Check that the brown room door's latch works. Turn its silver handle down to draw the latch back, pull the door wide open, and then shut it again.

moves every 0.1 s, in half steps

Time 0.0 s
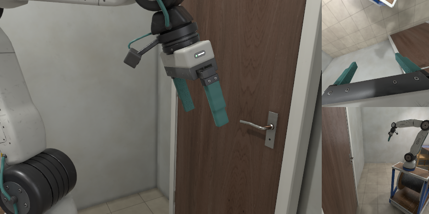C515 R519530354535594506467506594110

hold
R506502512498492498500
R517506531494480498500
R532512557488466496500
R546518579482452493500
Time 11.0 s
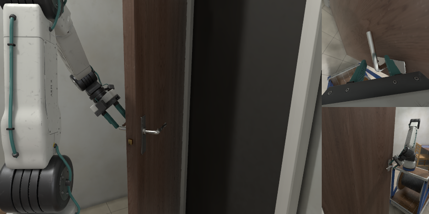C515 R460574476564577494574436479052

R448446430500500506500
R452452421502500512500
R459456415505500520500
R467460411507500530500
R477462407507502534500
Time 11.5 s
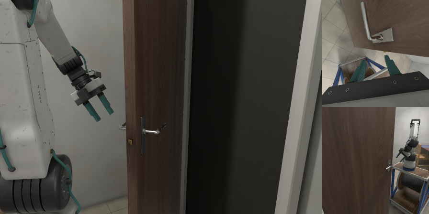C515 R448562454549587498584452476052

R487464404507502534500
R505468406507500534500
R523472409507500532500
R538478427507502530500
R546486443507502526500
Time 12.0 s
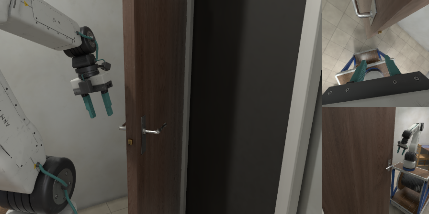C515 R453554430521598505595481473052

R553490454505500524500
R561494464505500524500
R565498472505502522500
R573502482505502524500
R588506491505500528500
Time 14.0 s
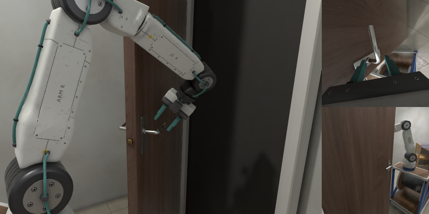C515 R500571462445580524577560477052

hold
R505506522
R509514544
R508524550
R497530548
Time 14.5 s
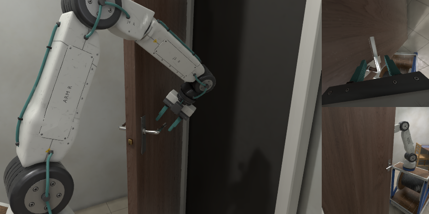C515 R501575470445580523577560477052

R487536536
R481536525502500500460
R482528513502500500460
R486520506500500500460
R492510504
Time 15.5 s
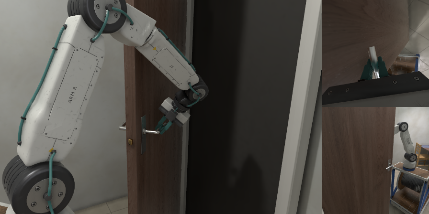C515 R497583476445580524577560477016

R498500500
R480500503502502500500
R458500507502506500500
R432500514500512500500
R417500519500514500500
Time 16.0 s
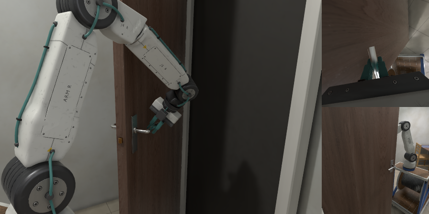C515 R487583478447580528575559471016

R405500525500516500500
R403500527500516502500
R405500531500514502500
R407500533500514502500
R407500537502516500500
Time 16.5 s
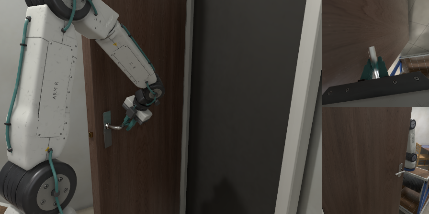C515 R460583487453580537569559459016

R407500539502516500500
R409500541500514502500
R409500543500514502500
R411500547500516500500
R413502549500516500500
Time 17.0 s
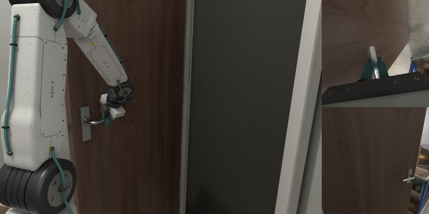C515 R436583500460580545561559447016

R415502551500514502500
R416502555500514502500
R418502559500516502500
R420502560500516500500
R422502560500514500500
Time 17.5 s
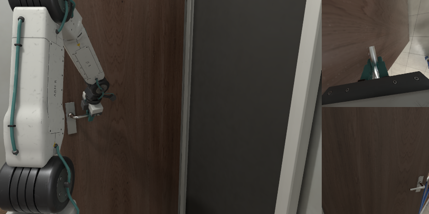C515 R414583517469580551551560438016

R424502564500514502500
R426502566500514502500
R426502570500516500500
R430502570500514500500
R436502566500514502500
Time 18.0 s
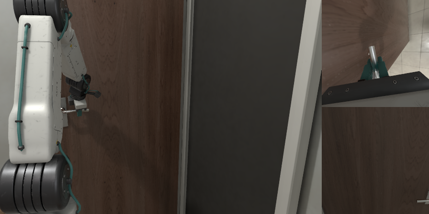C515 R396583537477580555540559430016

R450502552500510502500
R463502537500506502500
R478502517500502500500
R488502502
hold
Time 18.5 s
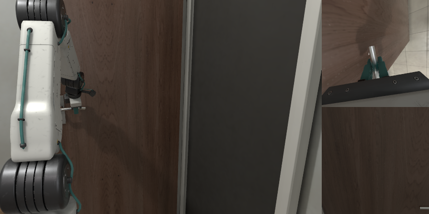C515 R390583545480580557536560428015

hold
R505502478500496500500
R519502459500490500500
R536502437500486500500
R548502425498484500500
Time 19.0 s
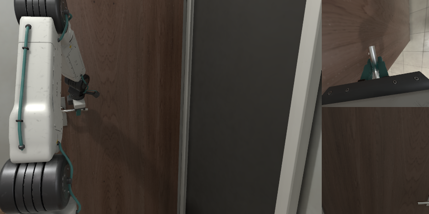C515 R396583536475579555541561432015

R558502418498482498500
R564502418498482498500
R568502420498482498500
R572502422498482498500
R574502426500482500500
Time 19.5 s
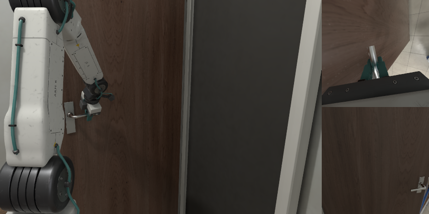C515 R416583515466580550552560440015

R576502428500482500500
R578502432498482498500
R580502436498482498500
R582502439500482498500
R584502443500482500500
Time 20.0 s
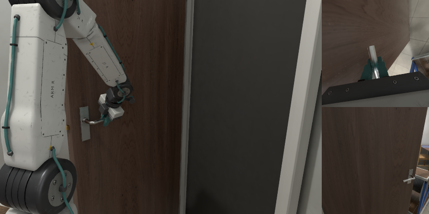C515 R439583498458580543562560450015

R586502447500482500500
R590502449500482498500
R593502453500482498500
R595500457500482498500
R595500461500482498500
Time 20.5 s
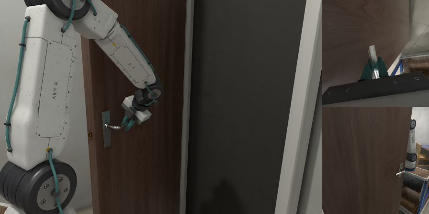C515 R464583484451580535570560462015

R597500465500482498500
R599500469500482500500
R599500473500482500500
R589500481500484498500
R574500488500488498500
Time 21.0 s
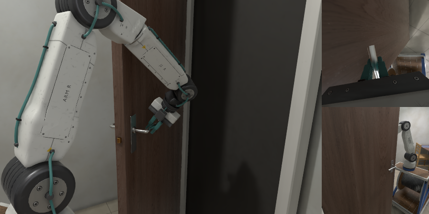C515 R490583476446580526575560473015

R554500492502492498500
R540500497502494498536
R520500501
R508500504
hold
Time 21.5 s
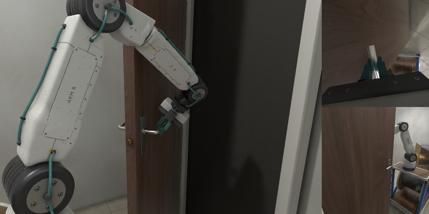C515 R496583475445580524577560476024

hold
hold
hold
hold
hold
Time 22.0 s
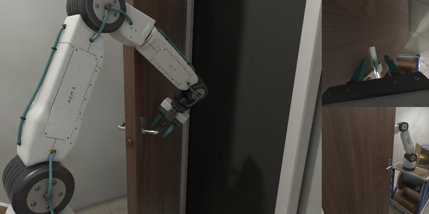C515 R497583476445580524577560477051

hold
R502500498
hold
hold
hold
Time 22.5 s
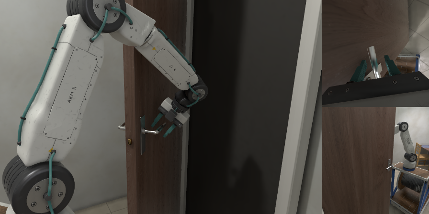C515 R497583476445580525577560477051

R510482486
R519462469
R518448445
R512444424
R501444410498500494500
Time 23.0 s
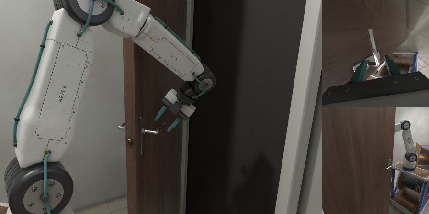C515 R501571461446580525577559476051

R493450406496500488500
R483454404493498478500
R477460405491498470500
R465462407489500466500
R453464411489500466500
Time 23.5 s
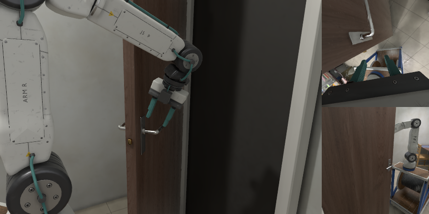C515 R494559435468593519589537473051

R438468424489498466500
R426474438489498466500
R415480459491500468500
R407484479491500468500
R414490499491500470500
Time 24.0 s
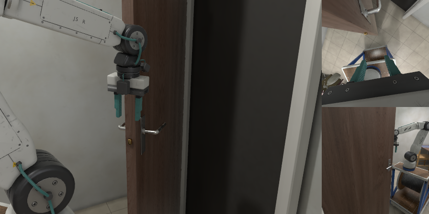C515 R472553423499599510596504472051

R422496512493500474500
R429502526493500478500
R435504536493500478500
R439508542493500478500
R446512558491500476500
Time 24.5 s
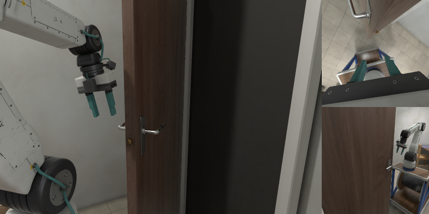C515 R454554432522597504594480472051

R452518577491500472500
R467526593491498468500
R485530599491498468500
R505536600491500470500
R519538597493500468500
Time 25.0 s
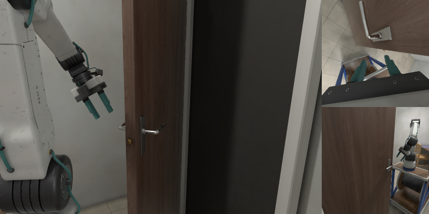C515 R449562458550586495583450475051

R531540593493500470500
R541544589493500474500
R546548581495500482500
R550550571
R550548555
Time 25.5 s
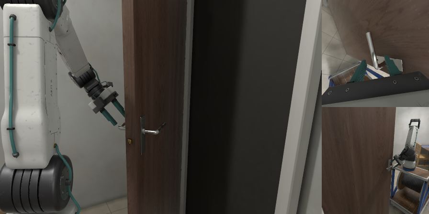C515 R461575480564576491573436477051

R547546537502498500460
R539538521502498500460
R528530509500500502460
R516516502500500502460
R506506500500500500492
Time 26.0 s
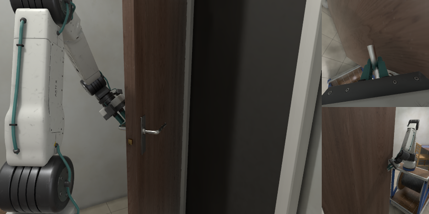C515 R468582484564577492574436477016

R502504500500500500492
R502504500500500500492
hold
hold
hold
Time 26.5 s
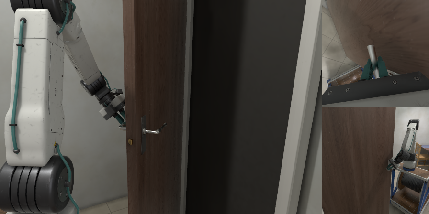C515 R468582484564577492574436477016

R522506495500496500500
R546506487500492500500
R573504480500486500500
R591504477500484500500
R603504477498484500500
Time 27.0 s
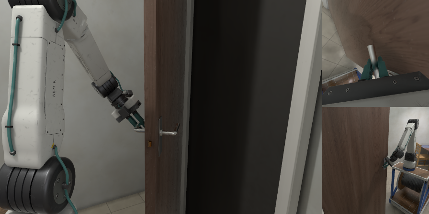C515 R485582479564577500576436486016

R607504481498482500500
R610504485500482500500
R610504489500482500500
R610504495500482500500
R610502499500482500500
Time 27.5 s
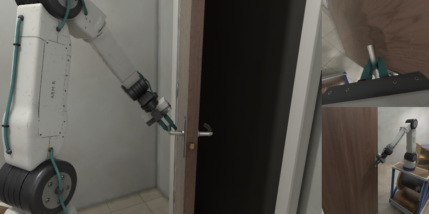C515 R515582474563577512577437500016

R610502503500482498500
R610502507500482498500
R608504513500482500500
R609504517500482500500
R609504523500482498500
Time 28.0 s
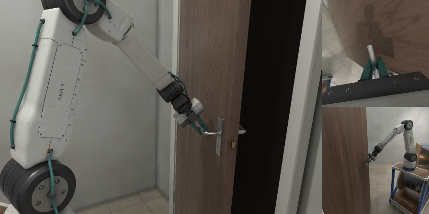C515 R545582475560577523576437515016

R609502527500482498500
R607502531500482500500
R607502535500482500500
R605502539500480498500
R601502543502482498500
